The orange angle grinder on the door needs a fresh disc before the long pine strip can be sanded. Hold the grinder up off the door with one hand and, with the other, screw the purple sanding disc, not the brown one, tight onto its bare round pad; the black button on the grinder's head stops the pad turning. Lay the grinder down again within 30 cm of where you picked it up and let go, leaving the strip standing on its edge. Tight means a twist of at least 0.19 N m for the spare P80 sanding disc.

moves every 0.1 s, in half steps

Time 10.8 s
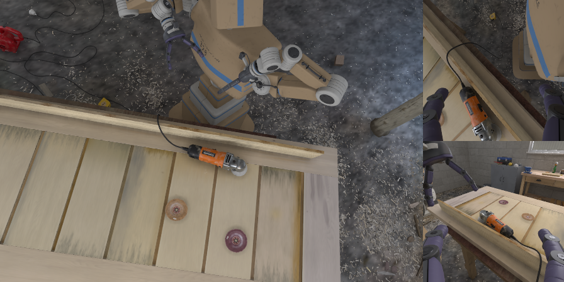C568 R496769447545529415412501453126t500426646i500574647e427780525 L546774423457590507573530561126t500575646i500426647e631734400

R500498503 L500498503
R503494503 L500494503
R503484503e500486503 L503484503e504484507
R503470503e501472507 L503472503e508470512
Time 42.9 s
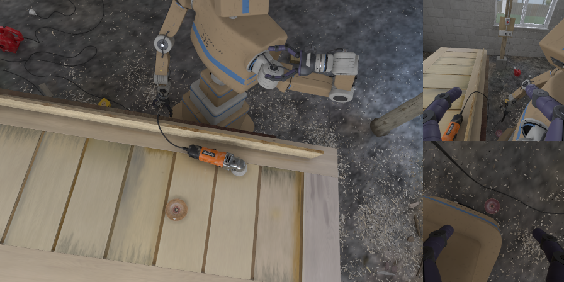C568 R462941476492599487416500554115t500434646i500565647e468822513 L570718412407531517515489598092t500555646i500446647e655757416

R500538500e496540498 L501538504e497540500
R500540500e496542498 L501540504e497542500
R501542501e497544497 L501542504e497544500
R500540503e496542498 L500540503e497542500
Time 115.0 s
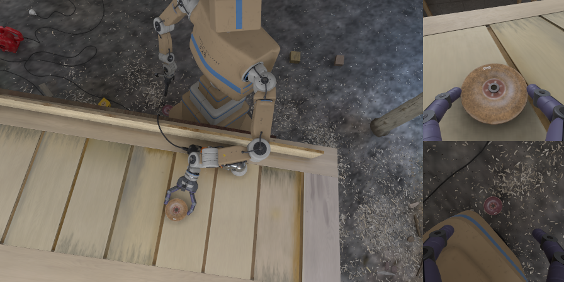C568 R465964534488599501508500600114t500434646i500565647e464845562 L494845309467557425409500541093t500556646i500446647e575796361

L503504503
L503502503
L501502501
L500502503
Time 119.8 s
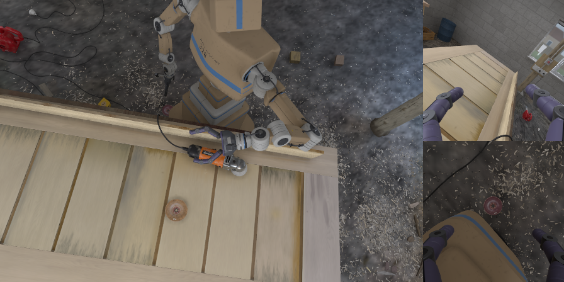C568 R465964534488599501508500600114t500434646i500565647e464845561 L509760351402516493485444581090t500555646i500448647e622778370

L531438555499524514500
L522456539498518510500
L513474523
L504488510500504503500
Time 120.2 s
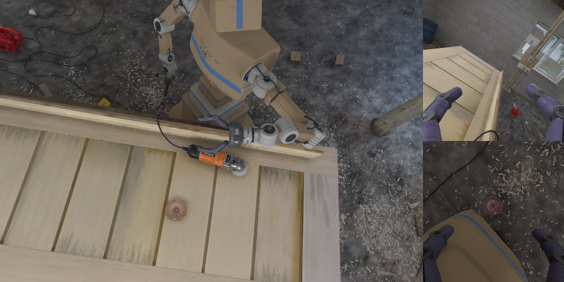C568 R465964534488599501508500600114t500434646i500565647e464845561 L513753358401511503496444583092t500555646i500447647e626778373

hold
hold
hold
L507490505499502501500
L525474510498502504500
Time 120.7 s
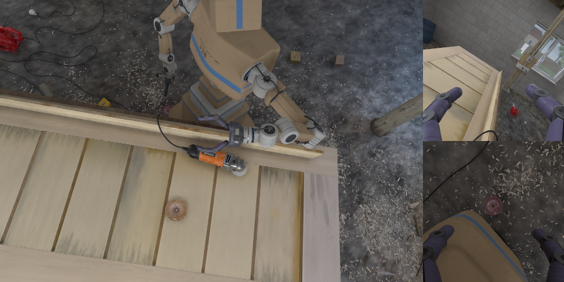C568 R465964534488599501508500600114t500434646i500565647e464845561 L513752358401510504498444583092t500555646i500447647e626778373

L553450520497504511500
L583430535494508517500
L609416555488512516500
L627416577480514513500e571492581
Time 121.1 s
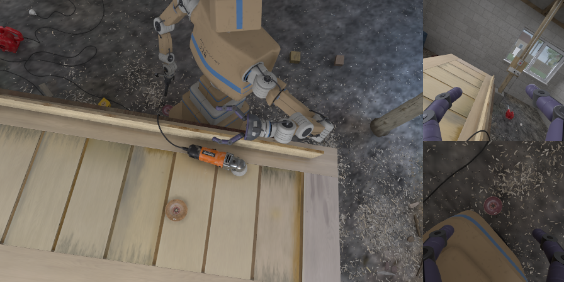C568 R465964534488599501508500600114t500434646i500565647e464845562 L526741363400502507505447584092t500555646i500446647e637777383

L630428601474514507500e573486601
L627444622468512497500e568484614
L611470631464510487500e554484616
L596494632461508478500e543486615
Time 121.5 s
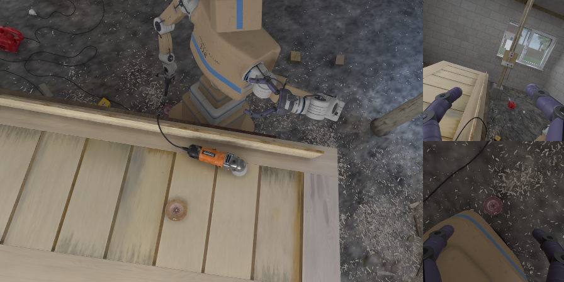C568 R465964534488599501508500600114t500434646i500565647e464845562 L555728387401504515513468594092t500555646i500446647e651774406

L575512618464504473500e529486606
L555522596472500472500e517488593
L536524570479500473500e508488568
L522520545485500481500e502492541
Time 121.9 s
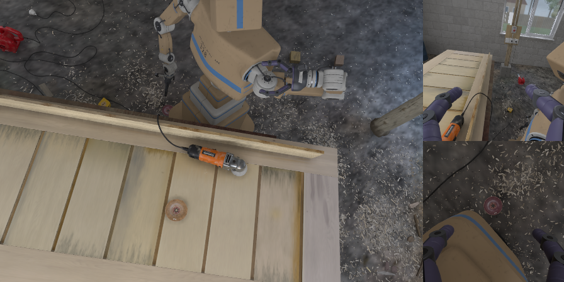C568 R465964534488599501508500600114t500434646i500565647e464845561 L567732406403523512509485598092t500555646i500446647e655772426

L510510520493500490500
hold
L499498501
hold
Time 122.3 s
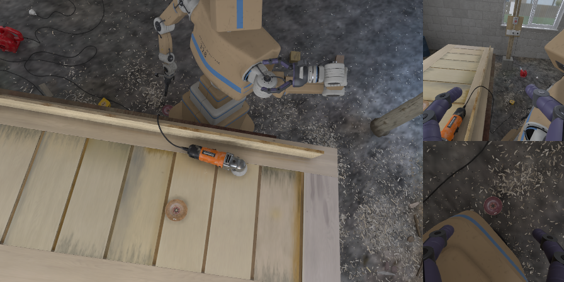C568 R465964534488599501508500600114t500434646i500565647e464845561 L569734410405530511508489599092t500555646i500446647e655772428

hold
hold
hold
L500498500
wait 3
R500500500 L499500501
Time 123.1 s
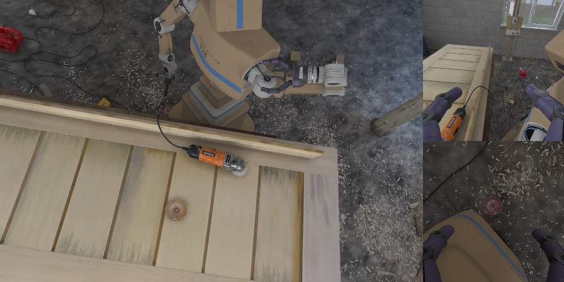C568 R465964534488599501508500600114t500434646i500565647e464845561 L569734410405530511508488599092t500555646i500446647e655772428

R501508501e497508500 L499506501e500508500
R501516501e496518498 L499516501e499518499
R501524501e493526498 L500524500e497526497
R500532500e493534498 L500532500e497534497
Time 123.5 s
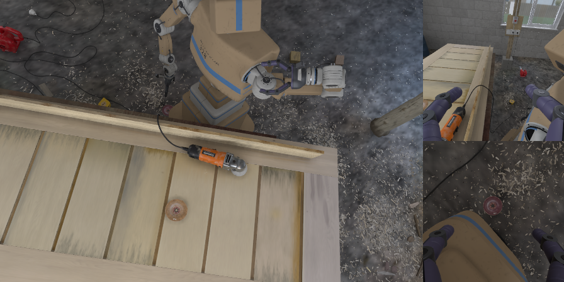C568 R465968534488599501508500600114t500434646i500565647e464848561 L569738410405530511508488599092t500555646i500446647e655775428

R500540500e494542497 L500540503e496542498
R500548500e499546493 L500548503e497550500
R500552500e503548489 L499550501e497550500
R501548501e499546493 L500546500e496546498
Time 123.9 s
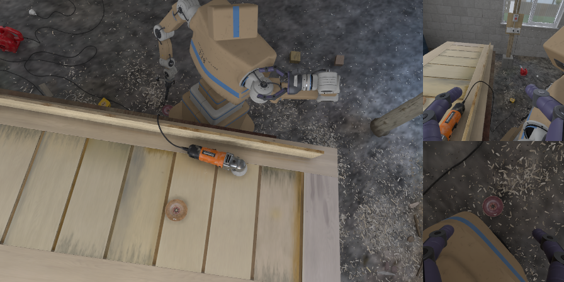C568 R465978534488599501508500600114t500434646i500565647e464858559 L569748410405530511508489599092t500555646i500446647e654786428

R501542501e496544498 L500542500e496544496
R499540501e496542498 L500540500e496544496
R500540500e496542498 L500538503e496542496
R501540501501500499500e496542498 L500540503e494542497
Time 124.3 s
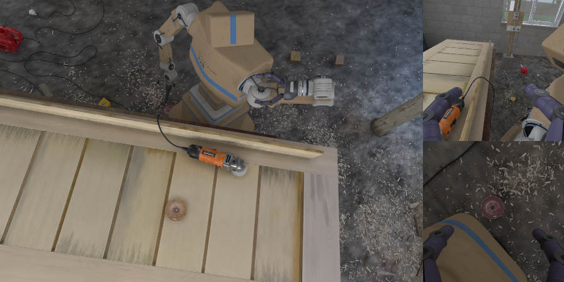C568 R465988535488599501508500600114t500434646i500565647e463867559 L569757410405530511508488599092t500555646i500446647e654795428

R501538501e496540501 L500538503e496540496
R501538501e493540501 L500538500e495540494
R500540500e494540500 L500538500e495542494
R499540501e494542500 L500540503500500497500e495542494
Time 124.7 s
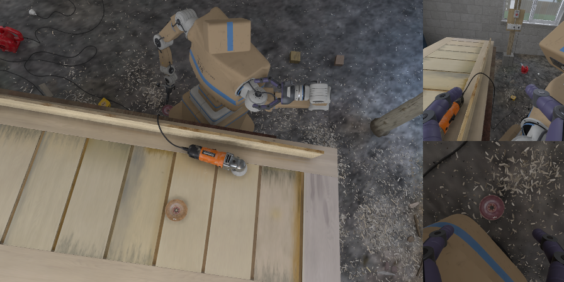C568 R466996535489599502508499600114t500434646i500565647e462876558 L569766409405530511508488599092t500555646i500446647e653805427

R500542500e496542498 L500542503e494544497
R501542501e494542500 L500540503e494546497
R501540501e494542500 L501540501e494548497
R500540503e494542503 L501538501e495546494
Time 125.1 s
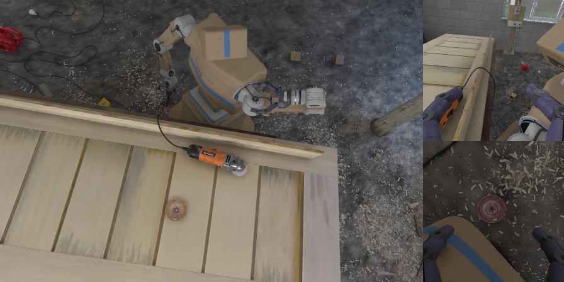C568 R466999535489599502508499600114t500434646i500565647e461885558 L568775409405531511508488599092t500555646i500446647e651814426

R500542500e494544500 L501540501e493548495
R499542499e494544500 L500542503e493548495
R500542500e494544500 L500544503e493550495
R500540500e494544500 L501542501e495550494
